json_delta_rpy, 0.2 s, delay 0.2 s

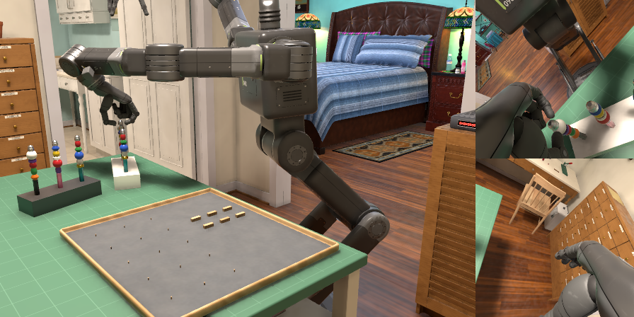R 418 -371 478, 0 0 -100, 100 0 0, 96, tips 15 -12 123, 21 106 124, 4 106 125, -13 107 122, -28 104 102. L 480 -17 143, 0 0 -100, 99 15 0, 11, tips 17 -28 106, 17 -66 108, 6 -43 73, -10 -39 64, -21 -39 59. Base. Camera 479 1350 423, -24 -93 -28, -97 26 -1

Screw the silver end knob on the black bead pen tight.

{"right": {"position": {"x": 0.1, "y": 0.4, "z": 0.1}}, "left": {"position": {"x": 1.3, "y": 0.3, "z": -0.6}, "rotation": {"roll": 0.0, "pitch": 0.0, "yaw": 19.2}, "grip": 0.11, "ring": {"ring_x": 0.0, "ring_y": -1.0, "ring_z": 0.2}}}
